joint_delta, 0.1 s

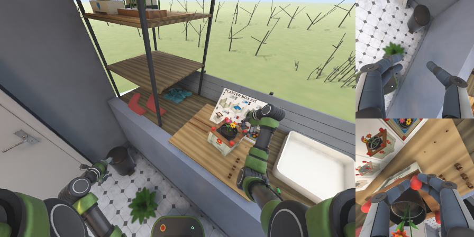R joints 28 30 96 25 -93 148, 609 -454 173, 0 0 -100, -98 -22 0, 14, tips 0 -16 144, 12 14 146, -12 17 147. L joints 46 -23 142 43 -76 119, 371 388 126, 37 18 -91, 90 -30 31, 50, tips 0 34 146, 12 -33 147, -12 -33 146. Torso joints 711. Base. Head 0 46. Camera 114 -1 798, 70 0 -72, 0 -100 0

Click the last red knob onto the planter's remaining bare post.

R500500501500499501486t500504499i500497499m500496499 L501500500501500499501t500501500i500500500m500500500 B500500500
